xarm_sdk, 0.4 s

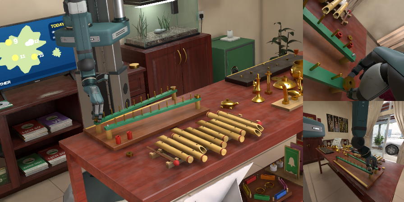R 442 243 868, 9 -10 -99, 75 67 0, 9, tips 3 29 123, 18 61 125, 7 44 74. Base. Camera 1890 1071 1551, -87 -35 -36, -33 94 -10
arm.set_servo_cartesian([441.7, 242.8, 867.9, 179.8, 7.7, 131.8])
arm.set_gripper_position(77)
arm.move_thumb(3.4, 29.1, 123.1)
arm.move_index(17.5, 60.9, 125.2)
arm.move_middle(6.7, 44.5, 73.8)
base.move(0.0, 0.0, 0.0)

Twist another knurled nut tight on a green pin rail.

arm.set_servo_cartesian([440.4, 241.0, 868.5, 180.0, 7.9, 131.5])
arm.set_gripper_position(174)
arm.move_thumb(14.3, 21.5, 124.1)
arm.move_index(14.7, 69.2, 125.6)
arm.move_middle(6.6, 44.5, 73.7)
base.move(-0.2, 0.0, 0.1)
